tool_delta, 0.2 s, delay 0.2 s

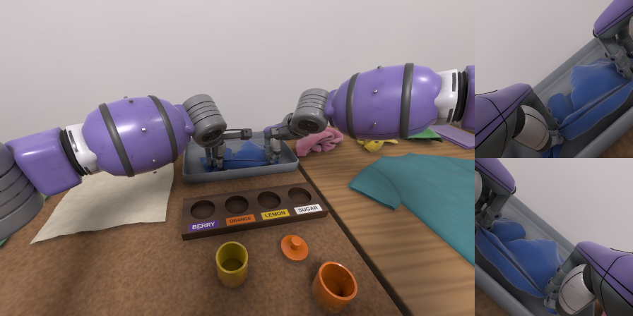R 101 337 477, -2 100 6, -32 -6 94, 0, tips 16 35 124, 22 48 125, 7 46 123, -12 47 121. L -53 336 447, 0 100 6, 5 6 -100, 0, tips 17 -42 124, 22 -52 126, 4 -47 125, -13 -47 122. Base. Head -12 35. Camera 365, 0 58 81, 100 0 0

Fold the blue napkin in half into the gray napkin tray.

R500497502501500500500t505537482i496476488m498493496 L501503503499500500500t503462477i496526487m501511493r500499500
